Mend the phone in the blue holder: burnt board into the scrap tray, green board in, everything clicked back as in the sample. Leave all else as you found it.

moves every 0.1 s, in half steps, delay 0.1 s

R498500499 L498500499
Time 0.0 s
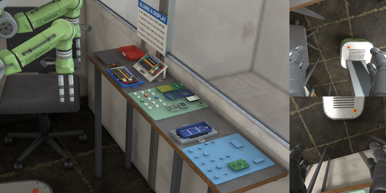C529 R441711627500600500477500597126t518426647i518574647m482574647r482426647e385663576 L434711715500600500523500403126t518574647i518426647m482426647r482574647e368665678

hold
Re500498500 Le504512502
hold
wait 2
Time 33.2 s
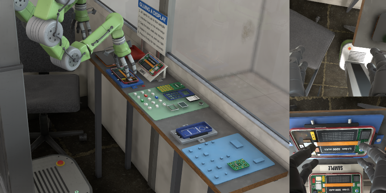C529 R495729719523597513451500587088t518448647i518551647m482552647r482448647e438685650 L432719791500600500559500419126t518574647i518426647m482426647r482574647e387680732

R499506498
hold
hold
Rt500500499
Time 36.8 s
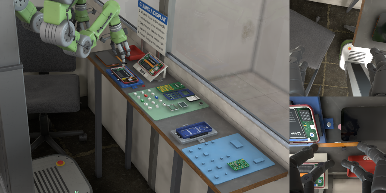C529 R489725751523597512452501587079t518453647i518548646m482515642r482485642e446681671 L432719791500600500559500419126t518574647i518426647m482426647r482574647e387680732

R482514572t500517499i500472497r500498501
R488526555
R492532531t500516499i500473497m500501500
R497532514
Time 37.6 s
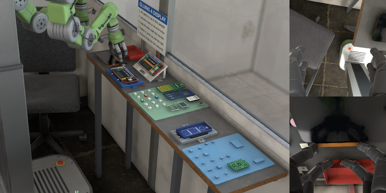C529 R485733767523597512451500587079t518453647i518547647m482518643r482482643e447679685 L432719791500600500559500419126t518574647i518426647m482426647r482574647e387680732

R500498498t500496500i500504500m500532503r500468503
Rt500495500i500505500m500526501r500474501
Rt500495500i500506500m500515500
Rt500498500i500503500
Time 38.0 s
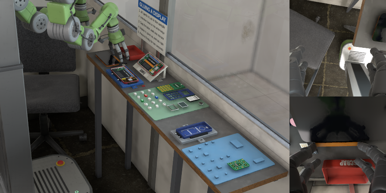C529 R485733767523597513451500587087t518448647i518551647m482550647r482450647e447679685 L432719791500600500559500419126t518574647i518426647m482426647r482574647e387680732

hold
hold
R499480496r500499500
R502464490t500501500i500499500m500499500r500501500
R509458473500500498500r500501500
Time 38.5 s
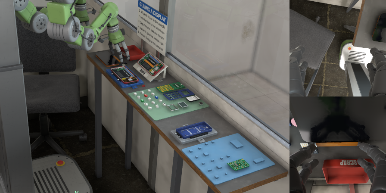C529 R485732766523597513451500587088t518448647i518552647m482552647r482449646e447678685 L432719791500600500559500419126t518574647i518426647m482426647r482574647e387680732

R514462452501500496500
R522474431504500493500
R530488415504500491500
R532496409504500491500
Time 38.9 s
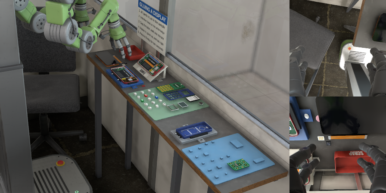C529 R489724755527595515451500587087t518449647i518551647m482551647r482449646e445681673 L432719791500600500559500419126t518574647i518426647m482426647r482574647e387680732

R533498409504502491500
R532500409504502491500
R530500415502500490500
R528500424502500492500
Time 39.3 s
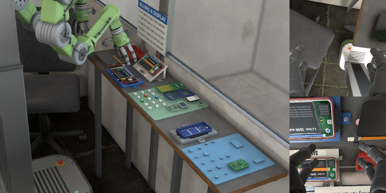C529 R496723736533593519451499587087t518449647i518551647m482551647r482449646e441686657 L432719791500600500559500419126t518574647i518426647m482426647r482574647e387680732

R523502436501500494500
R517508451501500494500
R510514468
R504510483500502498500
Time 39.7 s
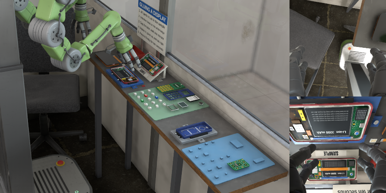C529 R501724724536591520451500587087t518449647i518551647m482551647r482449646e437687650 L432719791500600500559500419126t518574647i518426647m482426647r482574647e387680732

hold
hold
hold
hold
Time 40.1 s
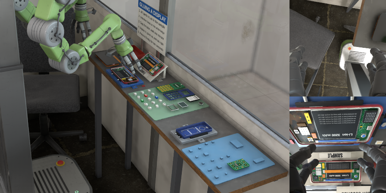C529 R502725722537591520452500588087t518449647i518551647m482551647r482449646e436687648 L432719791500600500559500419126t518574647i518426647m482426647r482574647e387680732

R499508498
R499516498
R500514500
R500510500
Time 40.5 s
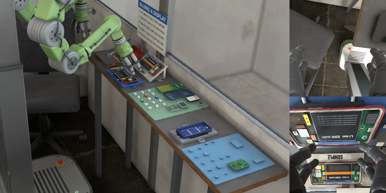C529 R502727722537591520452500588087t518449647i518551647m482551647r482449646e436688648 L432719791500600500559500419126t518574647i518426647m482426647r482574647e387680732

R499508498
R499506498
Re495490495
hold
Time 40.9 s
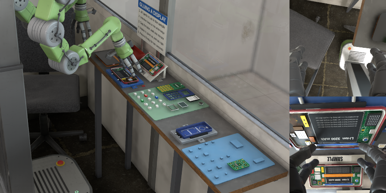C529 R502729722537591520452500588087t518449646i518551647m482551647r482449646e436688648 L431719791500600500559500419126t518574647i518426647m482426647r482574647e387680732

R499504498
Rt501503500i500498500m500498500r500503500
Rt500508500i500492500m500492500r500509500
Rt500512500i500488500m500489500r500512500
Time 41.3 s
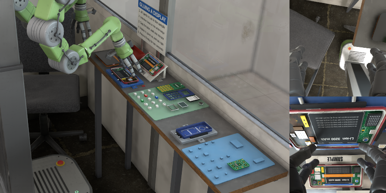C529 R502729722537591520452501588084t518449646i518550647m482548647r482452646e436687648 L432719791500600500559500419126t518574647i518426647m482426647r482574647e387680732

Ri500488500m500488500r500512500
Rt500497500i500501500m500488500r500512500
Rt500505500i500489500m500491499r500509499
Rt500522497i500466494m500472492r500528492
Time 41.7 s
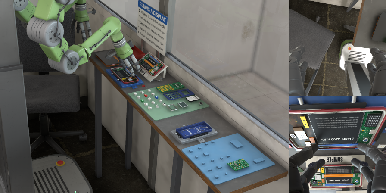C529 R502729722537591520452500588079t518453647i518548647m482536647r482465646e436687647 L432719791500600500559500419126t518574647i518426647m482426647r482574647e387680732

Rt500537492i500446483m500456481r500544481
Rt500543488i500440477m500458478r500542478
Rm500477488r500523488
R499502498m500486494r500514494
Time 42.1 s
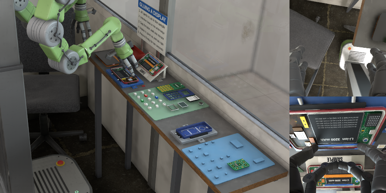C529 R502729722537591520452500588078t518453646i518548647m482506637r482496636e436687647 L432719791500600500559500419126t518574647i518426647m482426647r482574647e387680732

Rt501542489
Rm500485493
Rm500484492r500515492
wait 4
R499496498
R499490498
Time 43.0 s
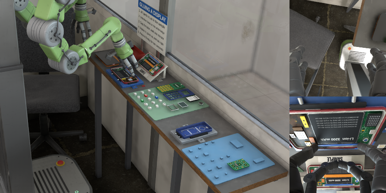C529 R502729722537591521452500587078t518453646i518548647m482506639r482495638e436687647 L432719791500600500559500419126t518574647i518426647m482426647r482574647e387680732

R499482498
R499476498
R498486500
R498494500
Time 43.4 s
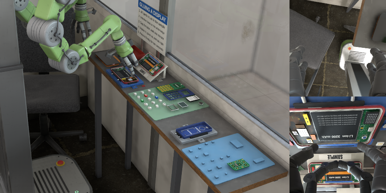C529 R502726722537591520452500588078t519454646i518548647m482506639r482495638e436687648 L432719791500600500559500419126t518574647i518426647m482426647r482574647e387680732

hold
hold
hold
R504482493500510498500t500539490i500443480m500487493r500513493
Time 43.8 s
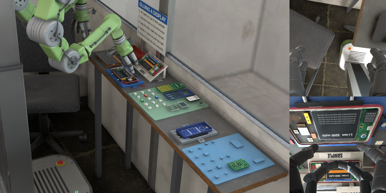C529 R502726722537591520452500588078t519454646i518548647m482506639r482495638e436687648 L432719791500600500559500419126t518574647i518426647m482426647r482574647e387680732

R510468484500520498500t500533494i500451487m500495498r500505498
R516470479500530500500t500528495i500457490m500500501r500501500
R520478478500536500500t500525496i500461492m500503501r500497501
R522486477500538500500t500523498i500464494m500505502r500495502
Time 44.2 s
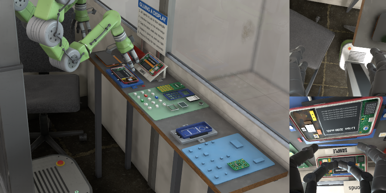C529 R504720719540590514467500594078t519453646i518548647m482507640r482494639e438685650 L432719791500600500559500419126t518574647i518426647m482426647r482574647e387680732

R522490477500538500500t500521498i500466495m500506502r500494503
R521494474500538500500t500520498i500468495m500506502r500494502
R521496474500538500500t500519498i500470495m500505501r500495501
R520498476500538500500i500471496
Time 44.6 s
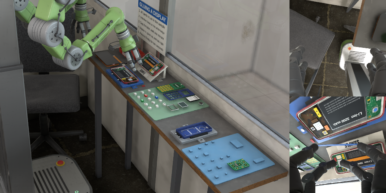C529 R509719714542591504492500600078t519453646i518548647m482513642r482488642e439685652 L432719791500600500559500419126t518574647i518426647m482426647r482574647e387680732

R520500476500538500500t500518499m500503501r500497501
R520498476500538500500i500472496
R521500474500538500500t500517498
R520500476500538500500
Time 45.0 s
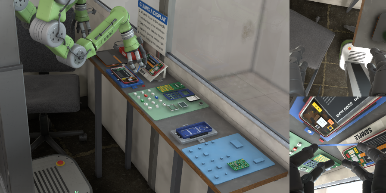C529 R514719709541591490524499597078t519453647i518548647m482516643r482485643e444684657 L432719791500600500559500419126t518574647i518426647m482426647r482574647e387680732

R521500474500538500500
R523502475500538500500
R522504477500538500500
R522506477500538500500
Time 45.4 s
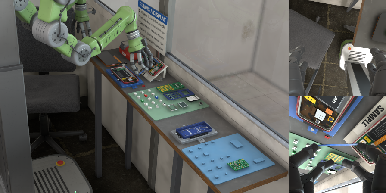C529 R519719704537591480548500588079t519453646i518548647m482517643r482484643e447683660 L432719791500600500559500419126t518574647i518426647m482426647r482574647e387680732

R523508475498538500500
R523512475498538500500
R521518474500538500500
R521526474502538499500
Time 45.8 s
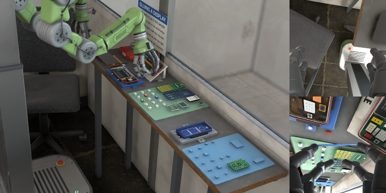C529 R524722698529591469573500568079t519453646i518548647m482517643r482484643e454682664 L432719791500600500559500419126t518574647i518426647m482426647r482574647e387680732

R520532476500536498500
R515538483500524500500
R509538490500514500500
R501526494
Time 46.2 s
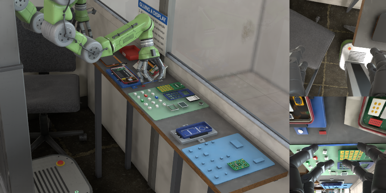C529 R528730693521591463587500550079t519453646i518548647m482517643r482484643e458683666 L432719791500600500559500419126t518574647i518426647m482426647r482574647e387680732

R499510498t500516499i500473497m500502500r500499500
Rt500512500i500480498m500509502r500491502
R498498500t500503500i500493500m500523504r500476504
Rt500497500i500502500m500531503r500468504
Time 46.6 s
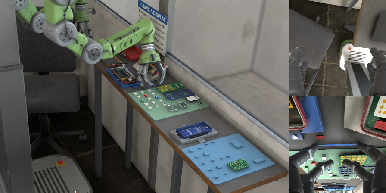C529 R528732693521591463587500549079t519453646i518547647m482522644r482479644e458684666 L432719791500600500559500419126t518574647i518426647m482426647r482574647e387680732

Rt500496500i500504500m500525501r500474502
Rt500495500i500505500
Rt500498500i500503500r500494499
hold
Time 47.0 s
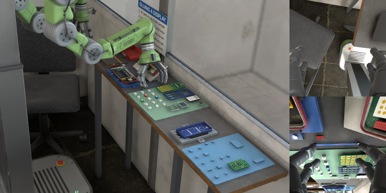C529 R528732693521591463587500549085t519449647i518550647m482549647r482451647e458684666 L432719791500600500559500419126t518574647i518426647m482426647r482574647e387680732

hold
R496480501500498500500
R493462504502492500500t500506500i500498500m500497500r500503500
R485462509501480502500t500507500i500496500m500494500r500505500
